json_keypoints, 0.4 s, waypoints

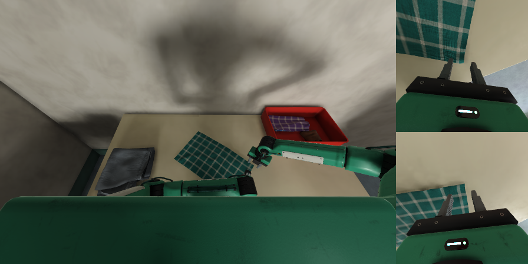R 439 -337 50, -2 -2 -100, -62 -79 3, 46. L 251 -195 51, -2 -2 -100, -62 -78 3, 43. Base. Head 0 54. Camera 127 -4 817, 58 0 -82, 0 -100 0
{"right": {"points": [442.1, -334.4, 170.4, 459.7, -311.5, 49.4, 419.2, -363.2, 51.5]}, "left": {"points": [254.2, -193.3, 170.6, 231.6, -220.0, 51.5, 271.1, -170.5, 49.7]}, "base": [0.0, 0.0, 0.000], "head": [0.001, 0.951]}

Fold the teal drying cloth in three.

{"right": {"points": [441.7, -331.1, 135.9, 459.5, -308.2, 14.9, 418.9, -359.9, 17.1]}, "left": {"points": [253.6, -187.9, 136.9, 231.0, -215.4, 18.1, 270.3, -165.7, 16.0]}, "base": [0.0, -0.1, 0.000], "head": [-0.002, 0.952]}
